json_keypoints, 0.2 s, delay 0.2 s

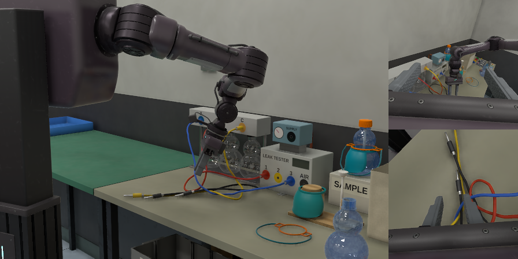R 465 -186 93, -21 36 -91, 86 50 0, 34. L 493 158 478, 15 -99 -7, -98 -16 13, 110. Base. Camera -958 -907 522, 87 45 -18, 46 -89 0
{"right": {"points": [490.2, -229.6, 202.5, 441.9, -199.8, 93.3, 488.6, -172.6, 93.5]}, "left": {"points": [475.0, 276.8, 486.2, 429.9, 148.0, 486.5, 557.0, 169.0, 469.1]}, "base": [0.0, 0.0, 0.000]}

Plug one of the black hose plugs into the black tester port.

{"right": {"points": [491.5, -226.1, 198.9, 441.4, -201.7, 89.2, 485.7, -170.8, 89.2]}, "left": {"points": [474.8, 276.8, 486.6, 429.7, 148.0, 486.8, 556.8, 169.0, 469.6]}}
